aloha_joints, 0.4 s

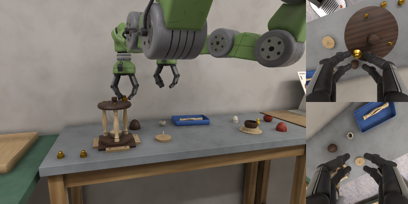R joints -2 15 72 26 120 148 -93, 592 -175 227, 0 1 -100, -82 -58 0, 32, tips 19 -24 146, 18 24 146, -18 24 146, -18 -23 146. L joints -17 34 53 16 46 -128 -69, 626 29 191, -1 0 -100, 67 75 0, 26, tips 19 21 147, 18 -21 147, -18 -21 146, -18 21 147. Torso joints 823. Base. Camera -131 440 334, 79 -58 -20, -60 -80 -1
[-0.300, 0.586, 0.926, 0.273, 0.802, -2.239, -1.199, 0.21, 0.019, 0.021, 0.147, 0.018, -0.021, 0.147, -0.018, -0.021, 0.146, -0.018, 0.021, 0.147, -0.042, 0.264, 1.260, 0.447, 2.099, 2.584, -1.622, 0.26, 0.019, -0.024, 0.146, 0.018, 0.024, 0.146, -0.018, 0.024, 0.146, -0.018, -0.023, 0.146, 0.823, 0.000, 0.000, 0.000]

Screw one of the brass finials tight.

[-0.287, 0.603, 0.950, 0.192, 0.762, -2.174, -0.837, 0.04, 0.018, 0.018, 0.146, 0.018, -0.018, 0.147, -0.018, -0.012, 0.147, -0.018, 0.013, 0.147, -0.041, 0.265, 1.259, 0.446, 2.099, 2.583, -1.622, 0.26, 0.019, -0.025, 0.146, 0.018, 0.024, 0.146, -0.018, 0.023, 0.146, -0.018, -0.023, 0.146, 0.823, 0.000, 0.000, 0.000]
